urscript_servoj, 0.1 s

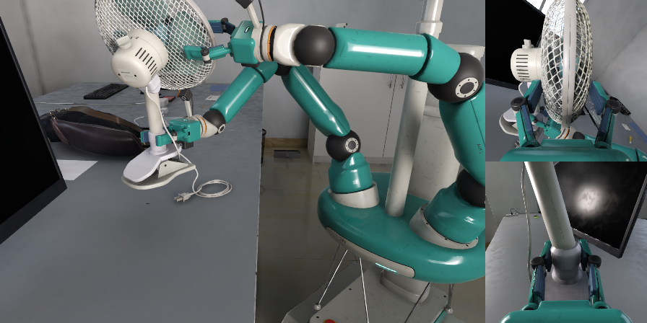R joints 24 20 106 -57 -51 -156, 649 -343 174, 96 28 7, 28 -96 0, 39. L joints -37 39 58 69 26 129, 586 -231 397, 45 -89 4, -77 -37 52, 76. Torso joints 288. Camera 997 373 429, -61 -70 -38, -75 66 0
servoj([0.4173, 0.3445, 1.8445, -0.9951, -0.8845, -2.7238]) # right
rq_move(150) # right
servoj([-0.6533, 0.6880, 1.0057, 1.1993, 0.4460, 2.2439]) # left
rq_move(54) # left
set_torso([0.288])

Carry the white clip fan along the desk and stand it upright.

servoj([0.3268, 0.4060, 1.7970, -0.9623, -0.8604, -2.7514]) # right
rq_move(254) # right
servoj([-0.6011, 0.6305, 1.0769, 1.2598, 0.4248, 2.1603]) # left
rq_move(80) # left
